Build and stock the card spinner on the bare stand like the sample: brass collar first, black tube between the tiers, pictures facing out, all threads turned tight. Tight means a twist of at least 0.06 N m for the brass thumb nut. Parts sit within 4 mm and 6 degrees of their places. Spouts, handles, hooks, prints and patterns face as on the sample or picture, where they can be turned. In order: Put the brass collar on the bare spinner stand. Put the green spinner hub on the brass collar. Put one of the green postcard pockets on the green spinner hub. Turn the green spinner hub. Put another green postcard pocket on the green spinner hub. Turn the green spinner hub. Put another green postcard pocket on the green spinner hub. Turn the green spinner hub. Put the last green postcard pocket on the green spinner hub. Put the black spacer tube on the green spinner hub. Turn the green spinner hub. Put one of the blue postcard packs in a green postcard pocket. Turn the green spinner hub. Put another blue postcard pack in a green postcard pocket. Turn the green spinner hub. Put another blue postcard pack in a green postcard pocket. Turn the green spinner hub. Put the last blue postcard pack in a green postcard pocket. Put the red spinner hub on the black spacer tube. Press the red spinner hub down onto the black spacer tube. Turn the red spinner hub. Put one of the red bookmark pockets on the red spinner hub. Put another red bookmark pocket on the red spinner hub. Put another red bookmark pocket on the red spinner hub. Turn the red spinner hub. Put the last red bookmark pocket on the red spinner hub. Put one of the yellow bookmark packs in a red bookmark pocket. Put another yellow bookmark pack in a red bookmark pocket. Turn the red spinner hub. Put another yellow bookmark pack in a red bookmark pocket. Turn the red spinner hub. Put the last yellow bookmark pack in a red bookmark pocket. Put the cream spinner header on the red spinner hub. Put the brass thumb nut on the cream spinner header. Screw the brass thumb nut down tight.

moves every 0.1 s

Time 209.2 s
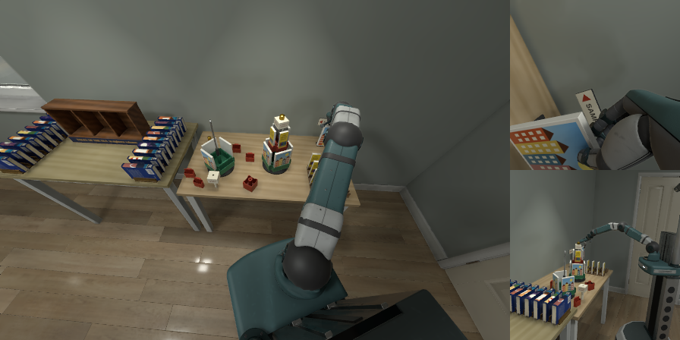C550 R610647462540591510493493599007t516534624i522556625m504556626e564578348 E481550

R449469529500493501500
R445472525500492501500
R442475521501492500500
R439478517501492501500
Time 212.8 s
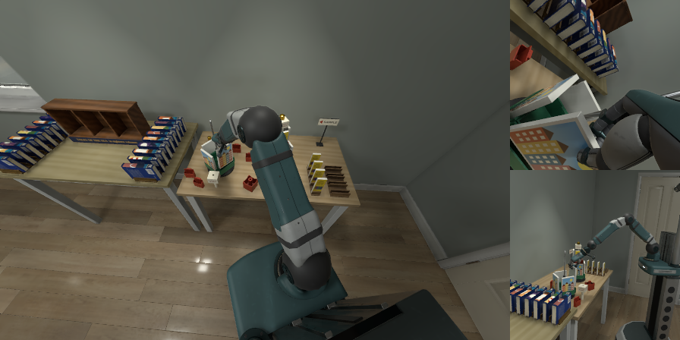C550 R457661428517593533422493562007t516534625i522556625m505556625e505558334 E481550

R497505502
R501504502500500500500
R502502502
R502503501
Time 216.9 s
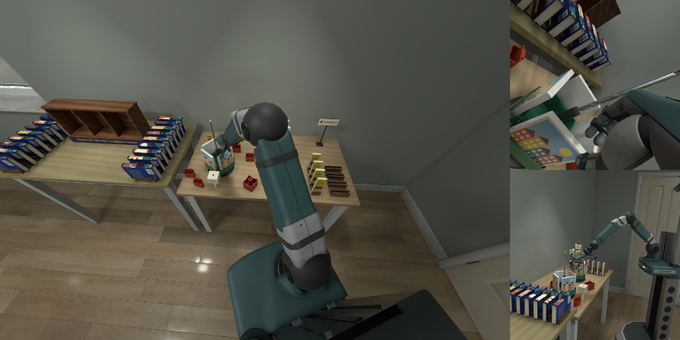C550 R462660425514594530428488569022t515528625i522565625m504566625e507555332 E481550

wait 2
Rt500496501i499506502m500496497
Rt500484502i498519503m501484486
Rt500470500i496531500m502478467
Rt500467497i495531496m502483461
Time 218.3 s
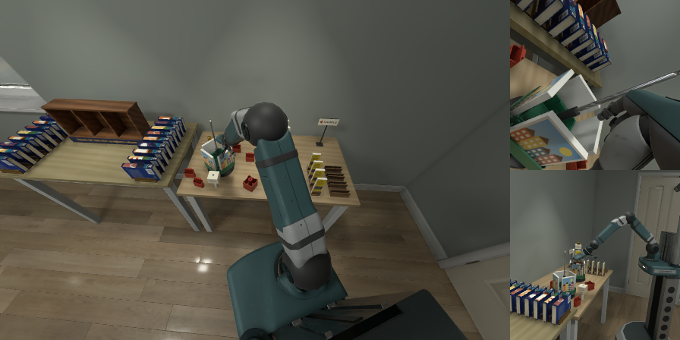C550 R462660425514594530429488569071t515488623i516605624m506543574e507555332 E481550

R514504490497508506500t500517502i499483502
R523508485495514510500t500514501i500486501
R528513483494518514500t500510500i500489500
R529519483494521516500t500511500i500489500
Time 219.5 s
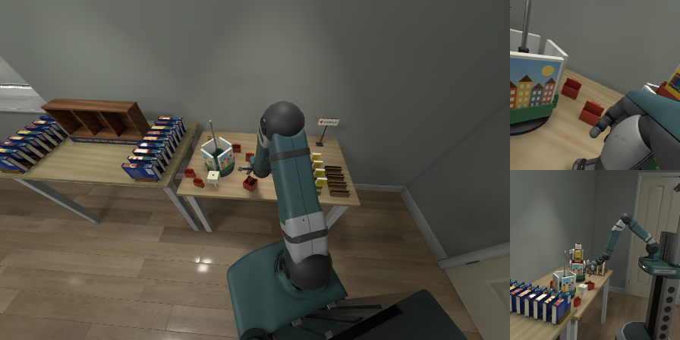C550 R493684407464592517517488598019t515522624i515569625m506543574e518558339 E481550

R529515478497521517500
R527510477497519515500
R523504479498515512500
R516501483499511509500
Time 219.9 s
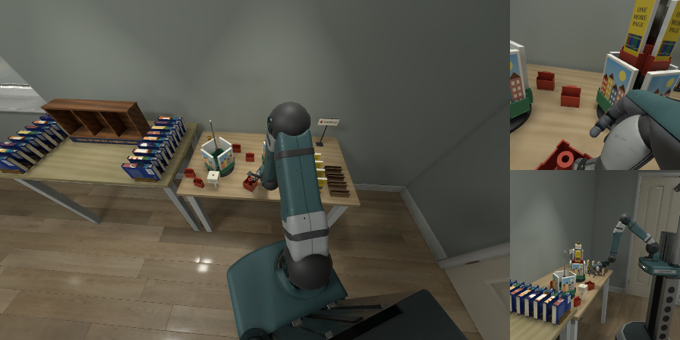C550 R503688399451584525542498591020t515522624i515571625m506543574e522560341 E481550

R510500488499507506500
R505500494499504503500
hold
hold
hold
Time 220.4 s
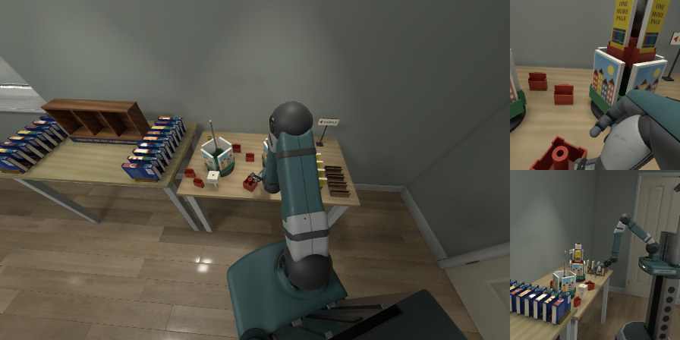C550 R505688396449582527547501588020t515522624i515571625m506543574e523559341 E481550

R494503504500498499500
R488508507500497499500
R482512509501496500500
R481514509501496500500
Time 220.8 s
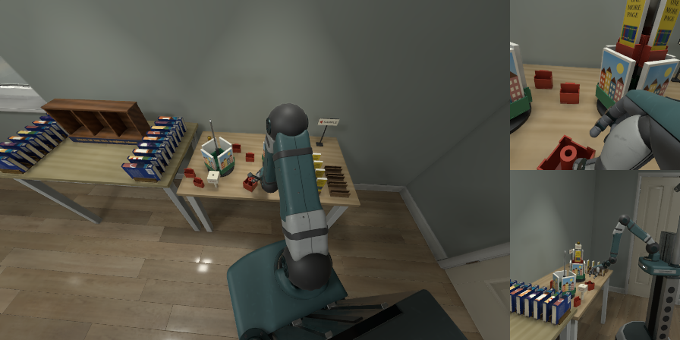C550 R501690399449582525544500590020t515522624i515571625m506543574e521563343 E481550

R484515508500496500500
R488516506
R493515504
R498513501
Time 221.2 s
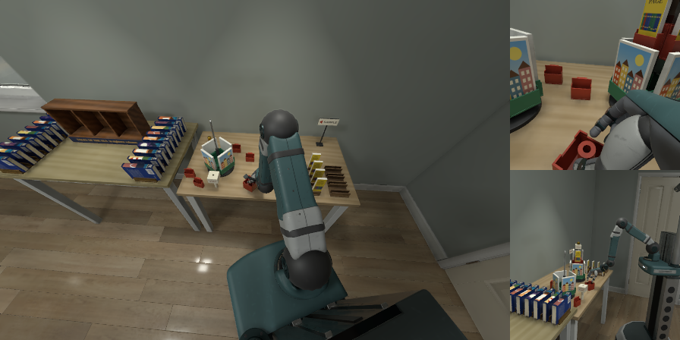C550 R495697401448582523540500591020t515522624i515571625m506543574e517569347 E481550

R500507500
hold
R500500500
hold
Rt500504500i500495500
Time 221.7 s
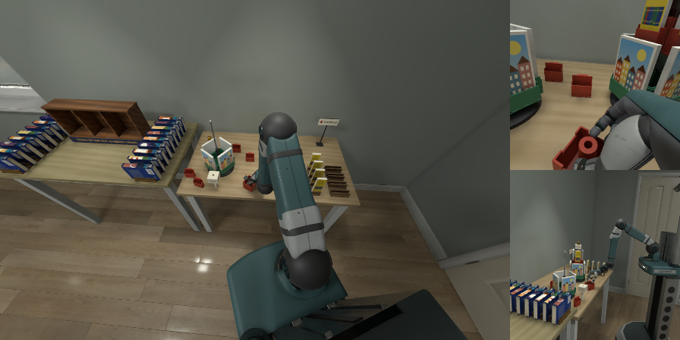C550 R495699401448582523540500591020t515522624i515571625m506543574e517571348 E481550

hold
Rt500504500i500495500
Rt500504500i500495500
Ri500495500
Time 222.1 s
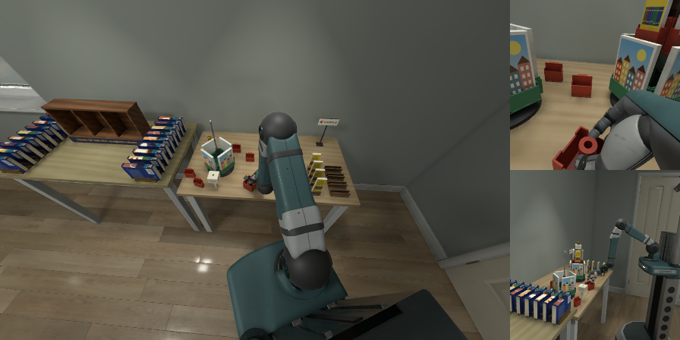C550 R495699401448582523540500591012t515527624i515565626m506543574e517571348 E481550

Rt500501500i500495500
Ri500499500
Rt500507499i501493498m500500499
Rt501514496i502487495m500500497
Rt502518495i503483494
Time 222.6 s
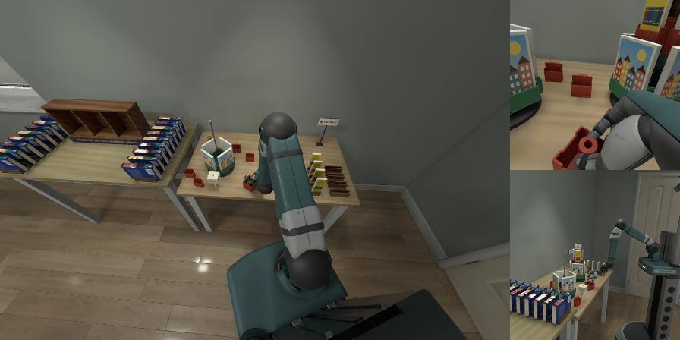C550 R495699401448582523540500591009t515529624i516562625m506543573e517571348 E481550

R500499500m500500497
R500493500t501518494i502483494m500500497
R499485502m500500497
R493477515500499500500m500500497
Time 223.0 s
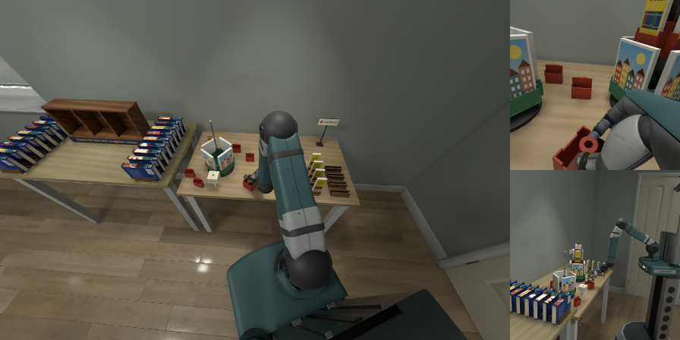C550 R495696402448582523540500591008t515530624i515561625m506543569e518568346 E481550

R486470530500498500500
R480463539500497500500t502517495m500500497
R477455541500497500500
R477448535501497500500m500500497
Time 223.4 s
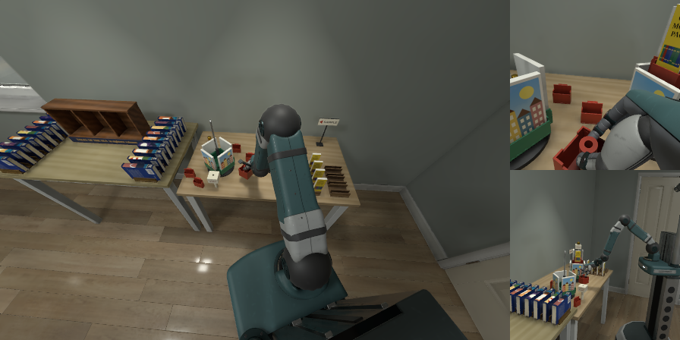C550 R487681416447582521537500593008t515530624i515561625m506543566e517561340 E481550

R478443527501497500500
R479439520500497500500
R480437514500497500500m500501498
R480435509500497500500
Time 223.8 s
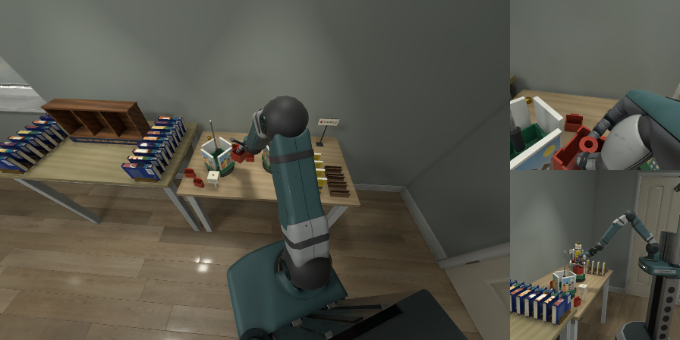C550 R479657425447582519534500594008t515530624i515561625m506544564e517550330 E481550

R480434505500497501500
R480435501500497501500
R480435500500497500500
R479436499500496500500
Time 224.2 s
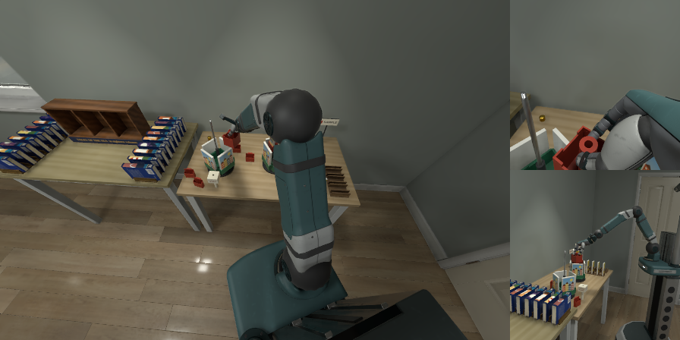C550 R470629426445582517529500596008t515530624i515561625m506544563e519542318 E481550

R477436501500496500500
R472439505500496500500
R467445512500496500500
R462460522500496500500
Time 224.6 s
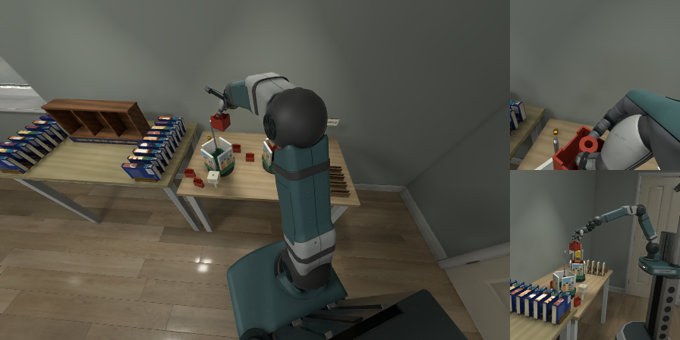C550 R459604428445582514524500597008t515530624i515561625m506544563e518540314 E481550

R460476529500496500500
R466496527501497501500
R476509519501498501500
R488515509
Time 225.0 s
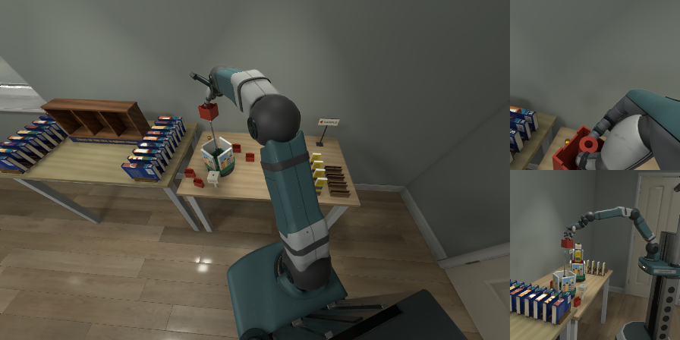C550 R446600438444582511519500598008t516530624i515561625m506544563e511548325 E481550

R496515502
R500510499
hold
hold
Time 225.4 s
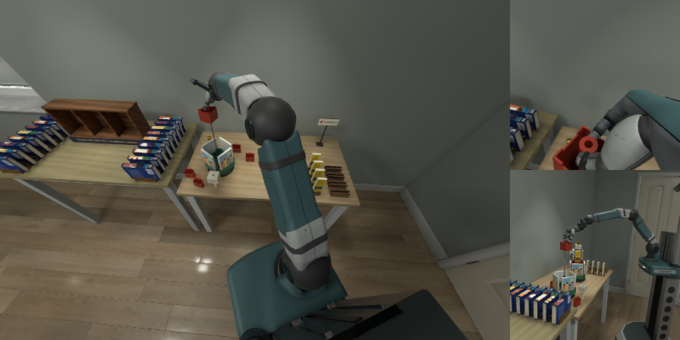C550 R444605439444582511519500598008t516530624i515561625m506544563e510549326 E481550

R501501502501500501500
R501504504502501501500
R501505505
R500505503
